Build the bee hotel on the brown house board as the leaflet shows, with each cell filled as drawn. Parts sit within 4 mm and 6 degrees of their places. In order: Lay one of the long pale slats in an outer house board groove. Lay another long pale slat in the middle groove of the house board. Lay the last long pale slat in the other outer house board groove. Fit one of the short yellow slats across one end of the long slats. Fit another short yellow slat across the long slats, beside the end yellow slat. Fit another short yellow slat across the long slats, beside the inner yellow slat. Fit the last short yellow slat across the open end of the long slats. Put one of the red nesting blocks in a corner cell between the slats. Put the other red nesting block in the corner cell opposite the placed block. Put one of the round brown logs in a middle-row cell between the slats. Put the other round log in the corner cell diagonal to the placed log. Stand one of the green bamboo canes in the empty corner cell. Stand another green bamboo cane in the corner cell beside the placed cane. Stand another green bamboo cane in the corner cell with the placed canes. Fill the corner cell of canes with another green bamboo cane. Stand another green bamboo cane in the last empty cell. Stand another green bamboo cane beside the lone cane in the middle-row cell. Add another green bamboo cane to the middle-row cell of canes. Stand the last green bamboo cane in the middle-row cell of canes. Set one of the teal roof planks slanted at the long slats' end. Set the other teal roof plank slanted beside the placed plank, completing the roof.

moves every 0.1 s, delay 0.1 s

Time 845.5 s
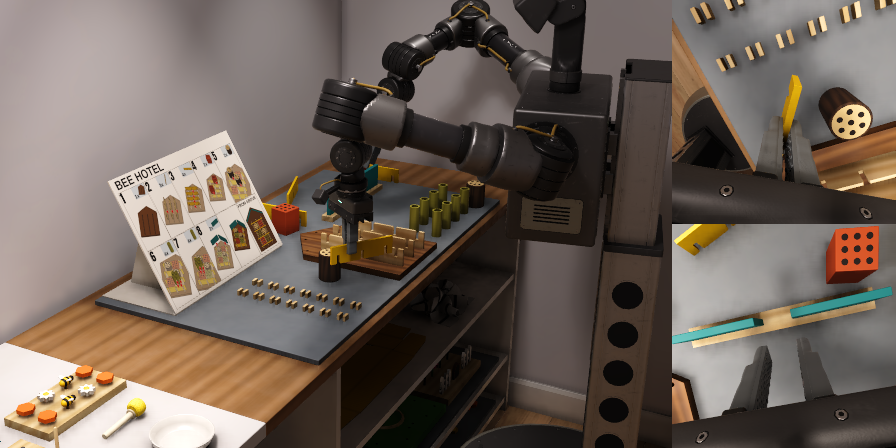C521 R523702870470594516548500588026e588614894 L511708741499600500450500586005e505615685

L536495539500480499500
L537495539500480500500
L537495539500479500500e509495548
L537496539500479500500e514488549
L534498537501481500500e518486547
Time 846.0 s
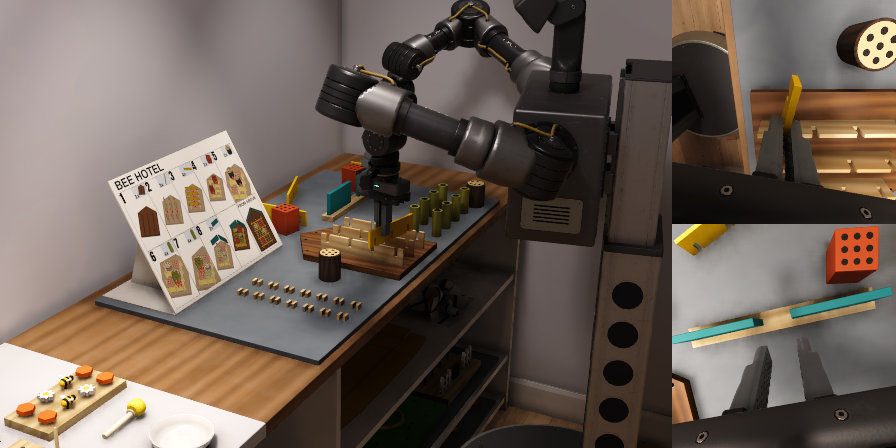C521 R523702870470594516548500588026e588614894 L529705760500600500423500564005e507614708

L524510525501487500500e512498535
L511520512500493499500
L502518503500497499500
hold
hold
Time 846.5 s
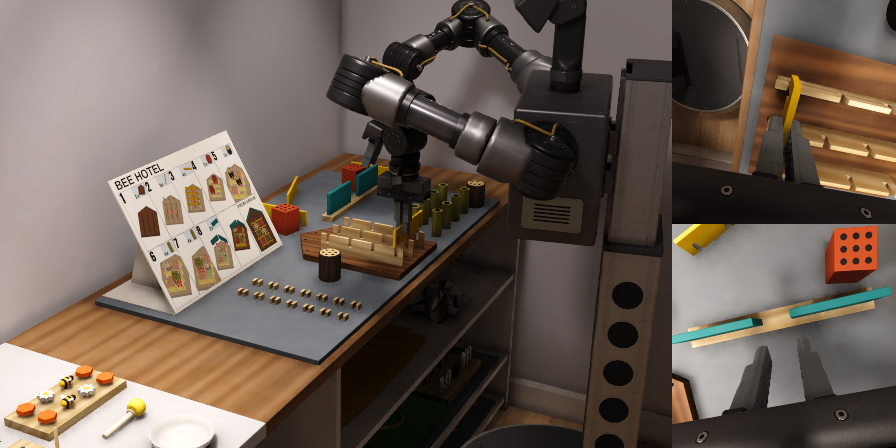C521 R523702870470594516548500588026e588614894 L539710771500600500412501547005e511615723

hold
hold
L500508500
L500516500500501500500
L501518500
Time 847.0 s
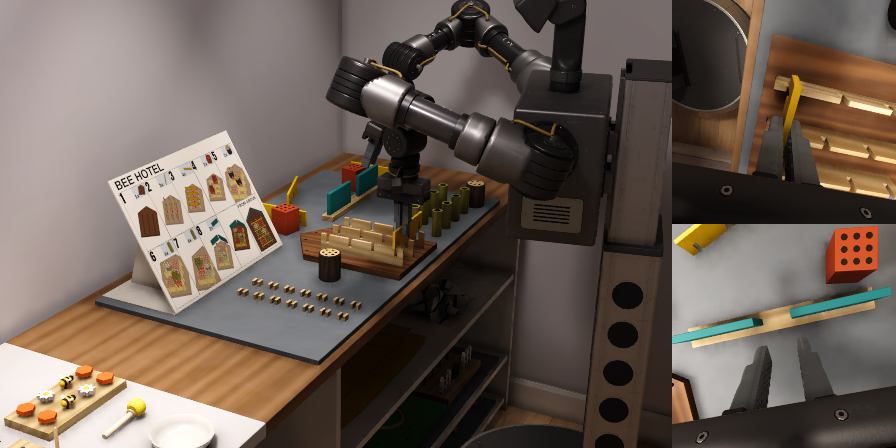C521 R523702870470594516548500588026e588614894 L539711771500600500412500547005e511615723

L500514500
L500513500
L500515499
L500513499
L500508500
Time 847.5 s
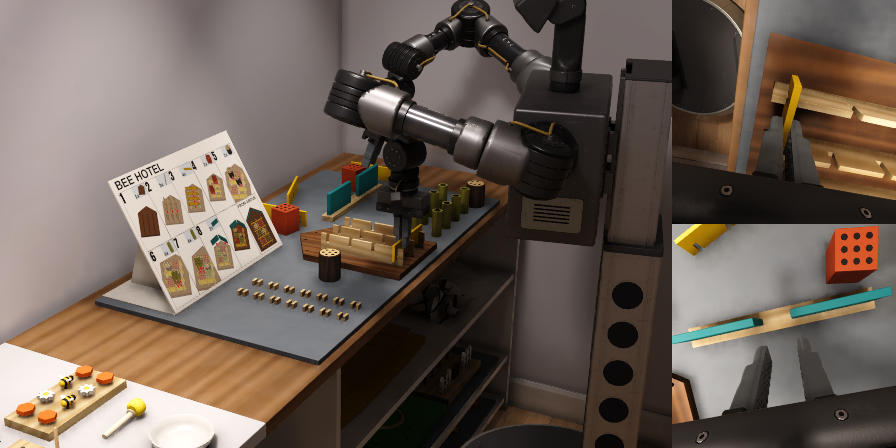C521 R523702870470594516548500588026e588614894 L539719771500600500412500548005e510622725

hold
hold
hold
L500500500500500500521
hold
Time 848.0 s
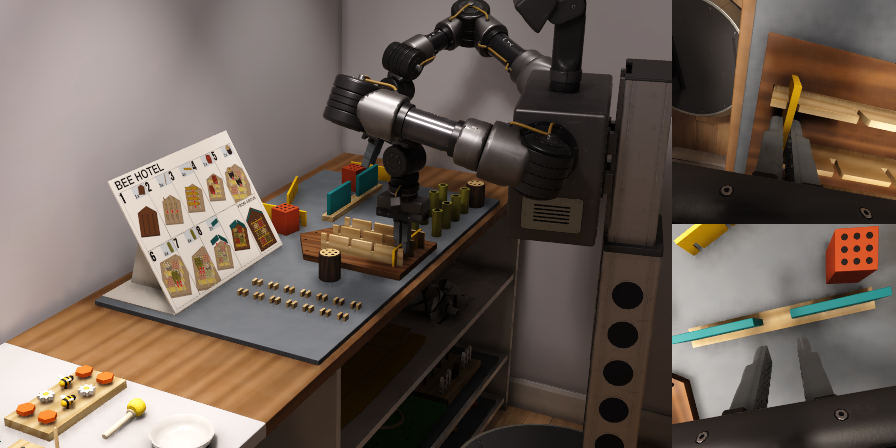C521 R523702870470594516548500588026e588614894 L539721771500600500412500548005e510624726

hold
L500500499
hold
hold
hold
R501502512499500498500 L500487500500500500540
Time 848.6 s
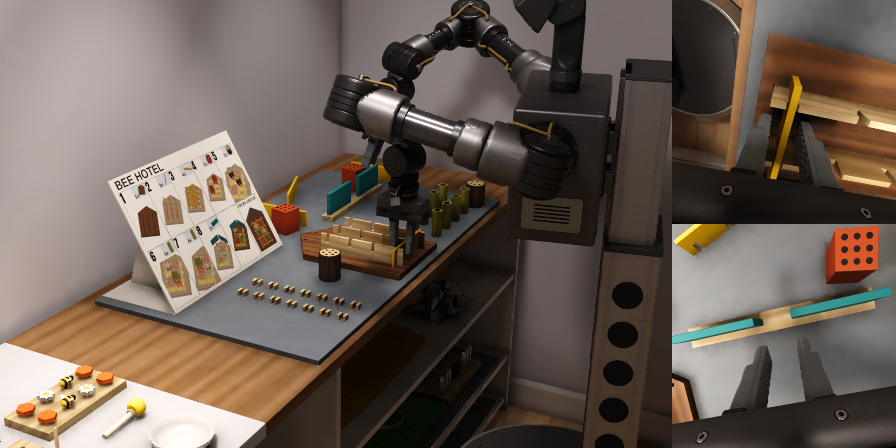C521 R523702870470594516548500588026e588614894 L539721771500600500412500548026e510624726

R502505525498500496500 L499475499500500500540
R503508540497500494500 L489468492500502500540
R503510549496500493500e513518513 L478470482500504500540e498474468
R503510554495501492500 L465478472500506500527e494479457
R503511554495501491500 L458488466500507500500
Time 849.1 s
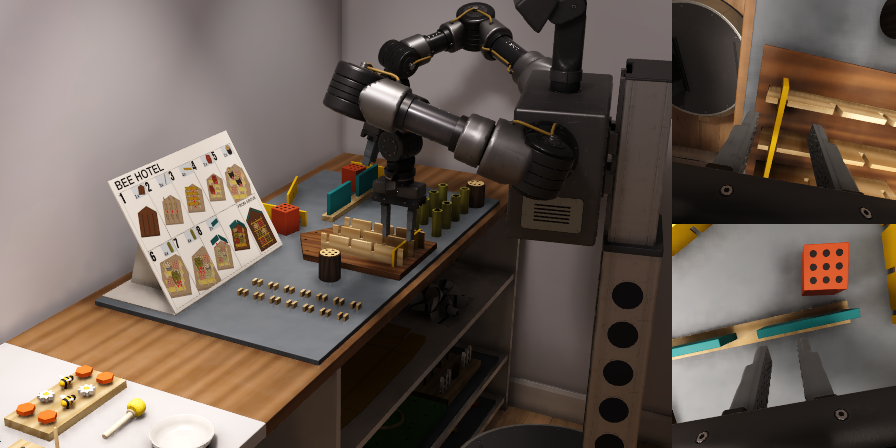C521 R524705884477597512547500588026e593618898 L535710768500600500414500550056e510615719

R503510555496501491500 L455494463500507500500
R503510554496500491500 L455495463500507500500
R503510555496500491500 L455495463500507500500
R504511553496500492500 L455495464500508500500
R503509545497501493500 L456495464500508500500e502495464
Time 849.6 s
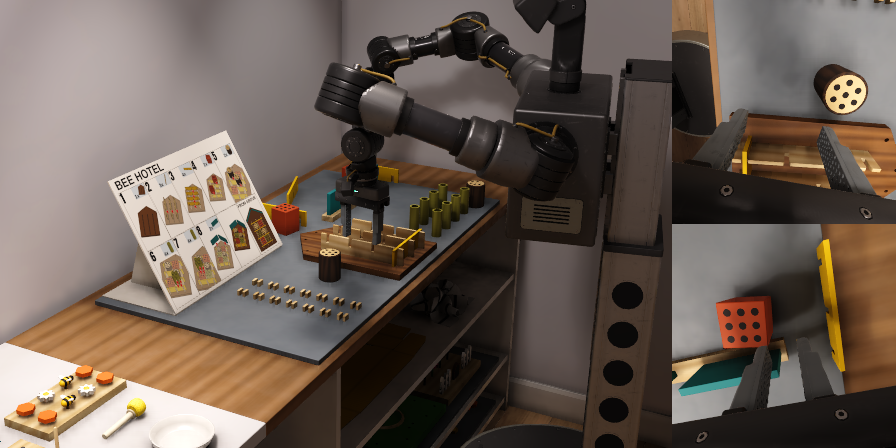C521 R526710912493600503548501588026e588624897 L513706751500600500420500560068e506612695

R502506536498501495500 L455494464499508501500
R500502520 L456494464499507501500
L458495465500507500500
L464495470500506500500
L472496477500505501500
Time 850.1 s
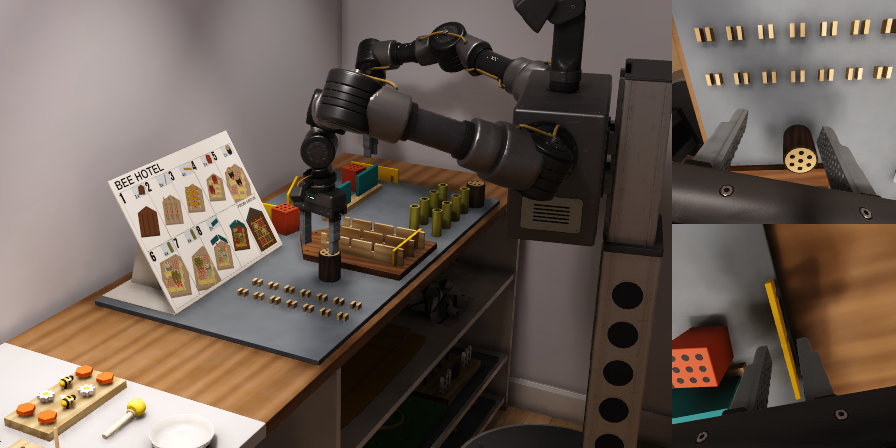C521 R527713926500600499549501587026e577629891 L491703733501600500429500570068e507611678

L484498487
hold
hold
hold
hold
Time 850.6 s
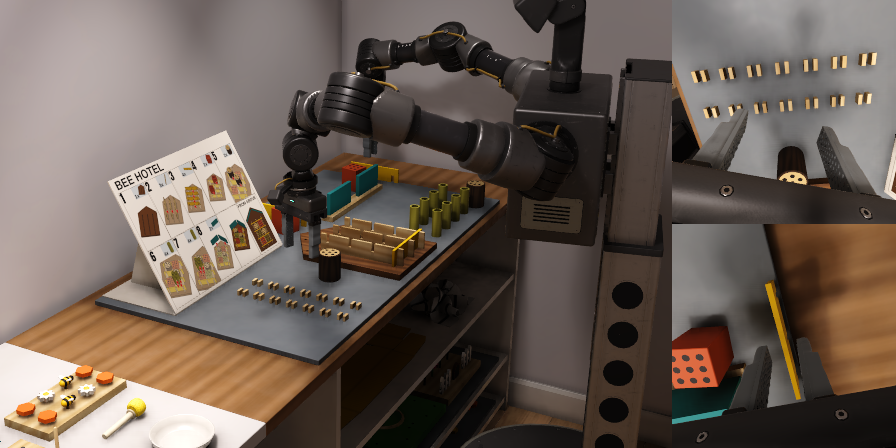C521 R527713926500600500549500587026e577629891 L484702727500600500432500573068e508611674

R510505494500500499500
R519510488
R525515486500499500500
R522518487
R514522492
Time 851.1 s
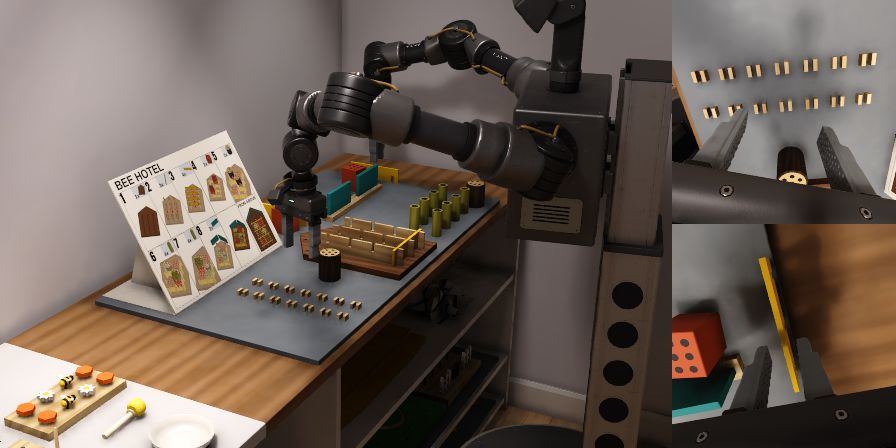C521 R532716923500600500549500587026e585629897 L484702727500600500432500573068e508611674

R505524496
R500517499
hold
hold
hold
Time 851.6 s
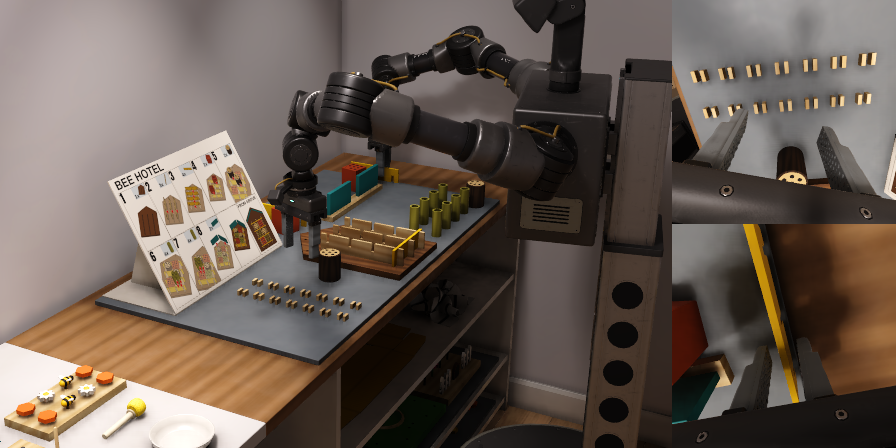C521 R536725920500600500548500588026e589633899 L484703727500600500432500573068e508611674

hold
R500500500500500500474
hold
hold
hold
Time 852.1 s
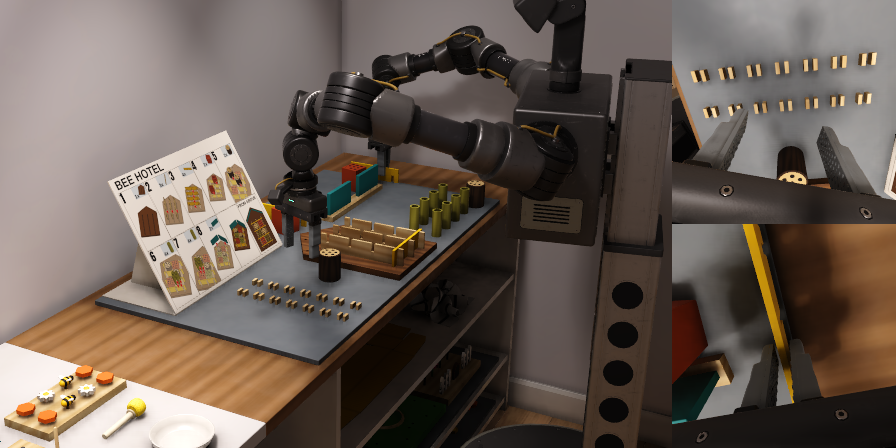C521 R536725920500600500548500588006e589633899 L484702727500600500432500573068e508611675

hold
hold
R500487500
R500472499
R500456496500499500500
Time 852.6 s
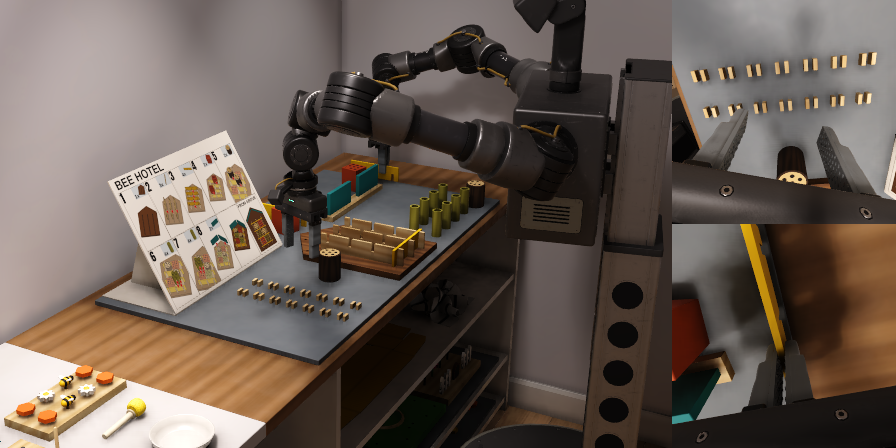C521 R536722921500600500548500588005e590632899 L484702727500600500432500573068e508611675

R501450489500496500500
R500458473500490500500
R500473456500485499500
R499488446500481499500
R499496443500480499500
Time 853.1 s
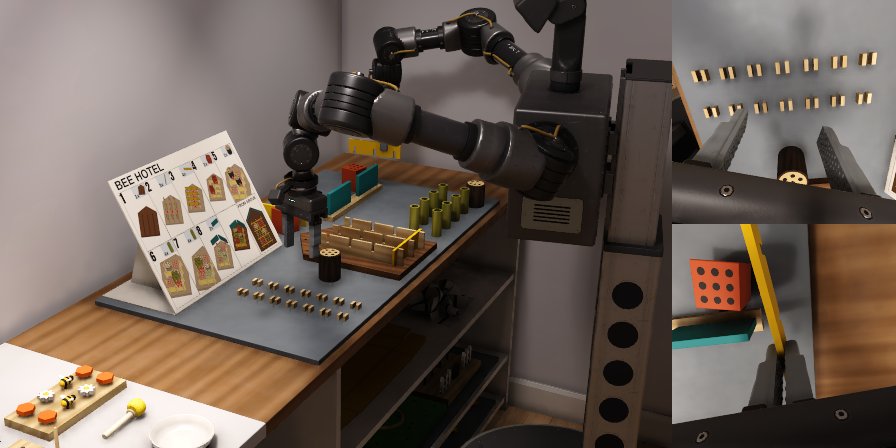C521 R536704908500600501535499594005e594621899 L484702727500600500432500573068e508611675

R498500440499480500500
R498500441499480500500e491491493
R499501440499479500500e487486489
R500500441499479500500
R500501440499480500500
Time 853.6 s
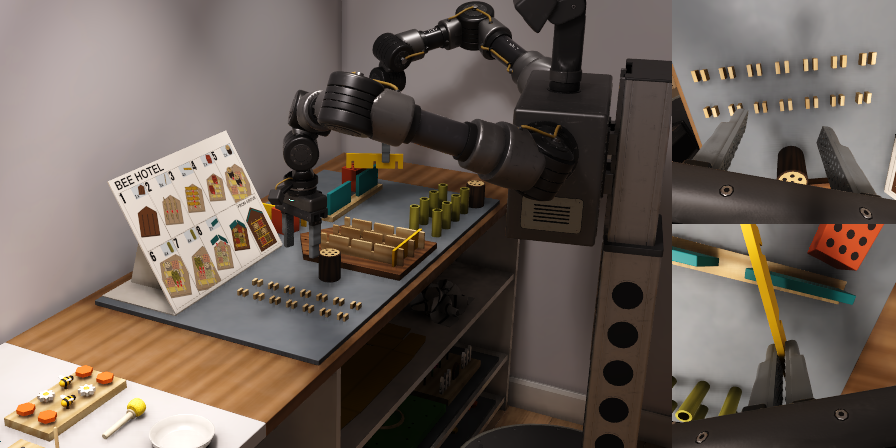C521 R535703879500600501500499600005e591616896 L484702727500600500432500573068e508611675

R499501441499480500500
R499501440499479499500
R498500441499480500500e471491477
R498500441499480500500
R499500442500480500500
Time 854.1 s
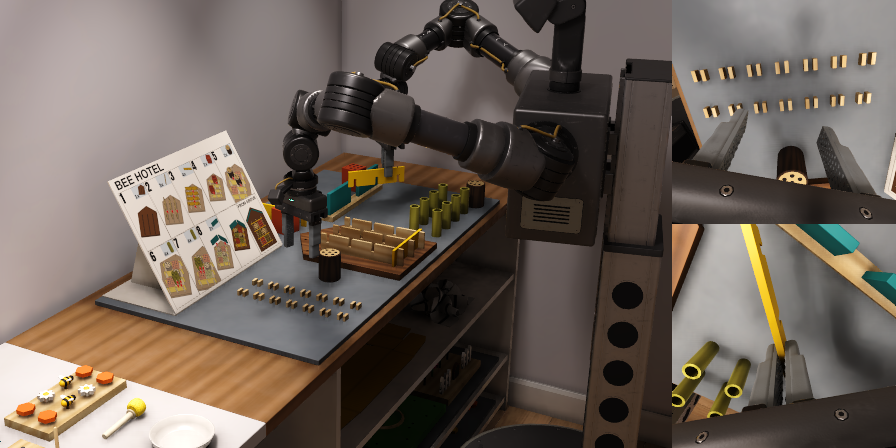C521 R534703847500600500462500593005e576612885 L484702727500600500432500573068e508611675

R499501442500480500500
R499501442500480500500
R500500441499479500500e469494461
R500500441499479500500e470494457
R500499441499480500500e472494455
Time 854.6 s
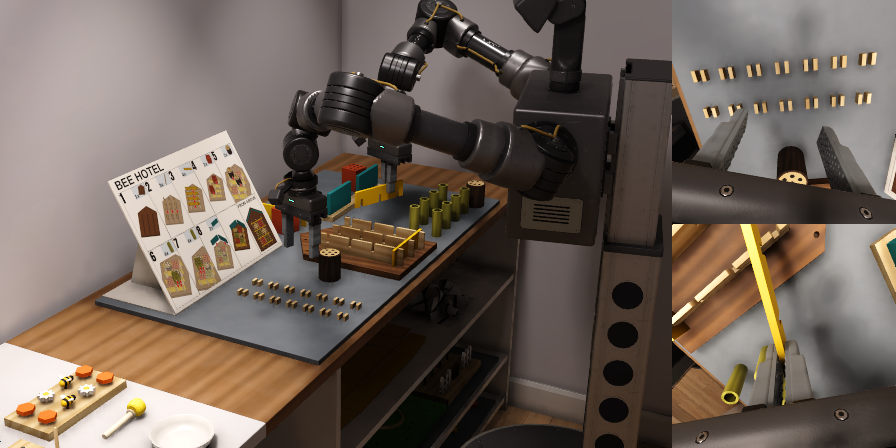C521 R534704821500600500435499576005e563610871 L484702727500600500432500573068e508611675

R499500441499480500500
R499501443500480500500
R499504447500481500500
R499513463500487500500
R500521482
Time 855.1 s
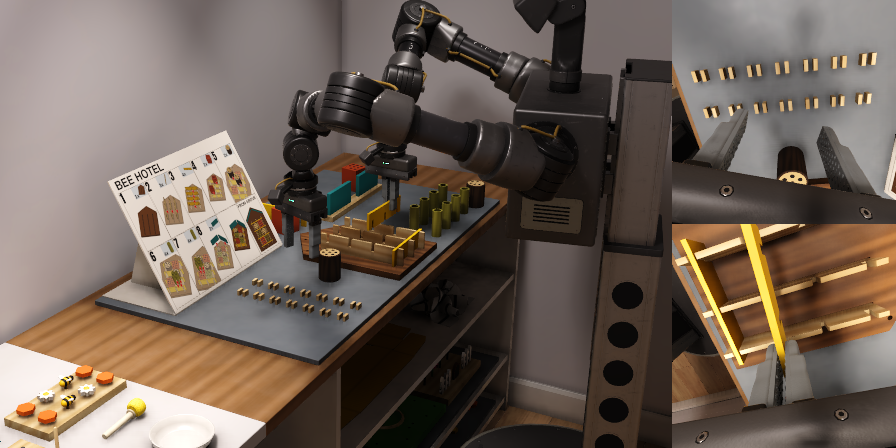C521 R533705793500600501413500550005e550608848 L484702727500600500432500573068e508611675

R500518496499499500500
hold
hold
hold
hold
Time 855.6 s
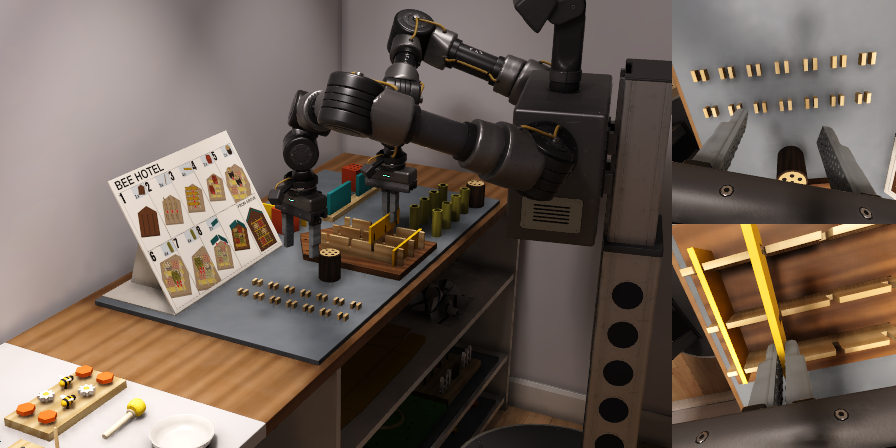C521 R533710791500600500412500548005e546613844 L484702727500600500432500573068e508611675

hold
R500508500500499500500
R500516500
R500517500
R500514500
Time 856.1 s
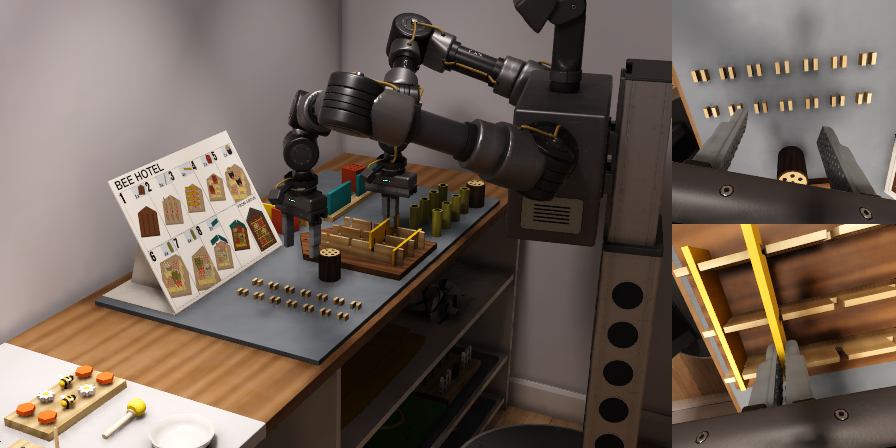C521 R533714791500600500412500547005e545615843 L484702727500600500432500573068e508611675

R500514500
R500516500
R500513500
R500508500
hold
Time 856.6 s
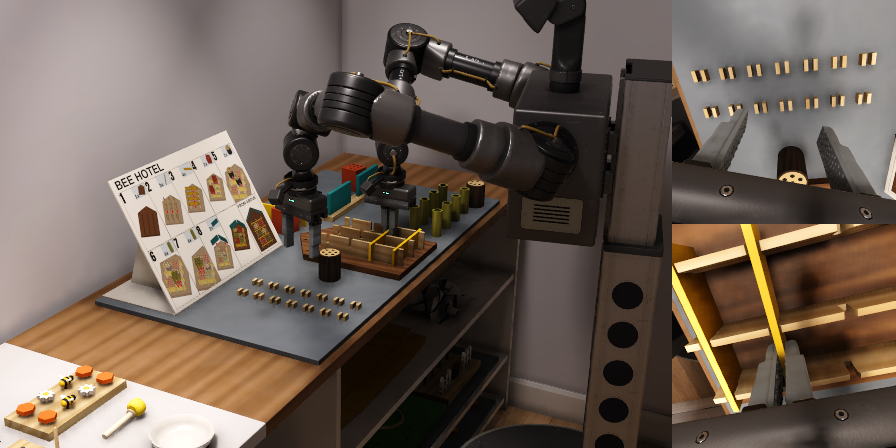C521 R533721791500600500412500547005e543622843 L484702727500600500432500573068e508611674

hold
hold
R500500500500500500521
R500499500e500497497
Re501495499
hold
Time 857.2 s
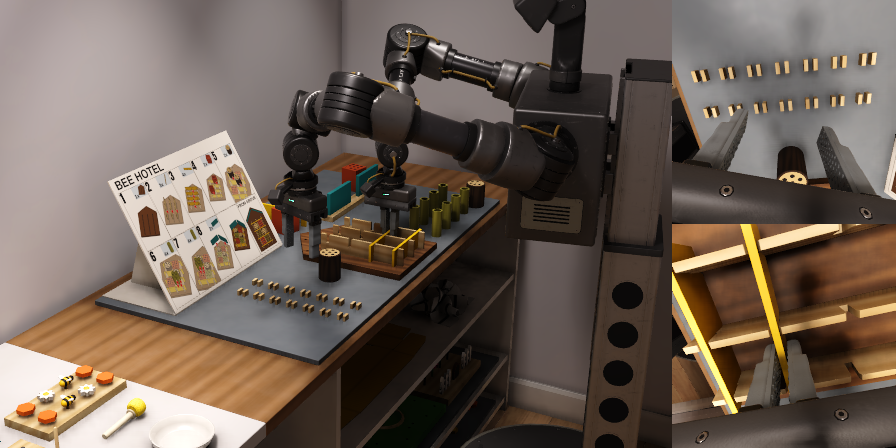C521 R533721791500600500412500547016e543622843 L484702727500600500432500573068e508611675

hold
hold
hold
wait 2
R500492500
R500483500
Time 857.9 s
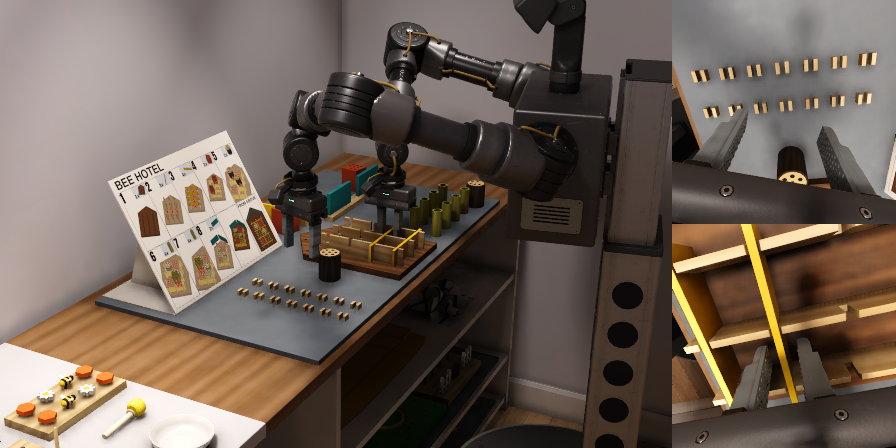C521 R533721791500600500412500547026e543621842 L484702727500600500432500573068e508611674

R500477500
R501479500
R500487500
hold
hold
